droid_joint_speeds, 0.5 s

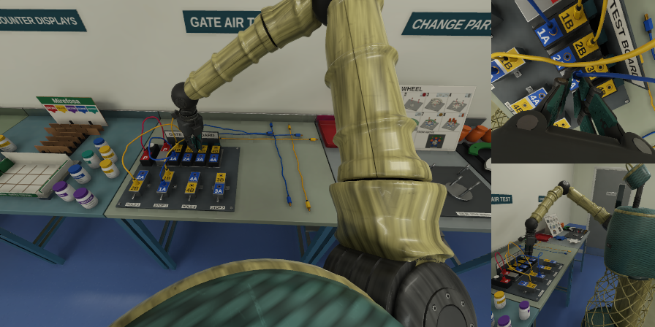R joints 127 29 36 104 -66 -49 41, 767 -170 127, 11 1 -99, 21 -98 1, 15. Torso joints 681. Base. Head -30 46. Camera 120 -41 670, 60 -35 -72, -50 -87 0

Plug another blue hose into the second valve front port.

[-0.02, -0.05, -0.05, 0.06, -0.34, 0.35, 0.15, 1.00, 0.000, 0.000, 0.000, 0.000, 0.00, 0.00]
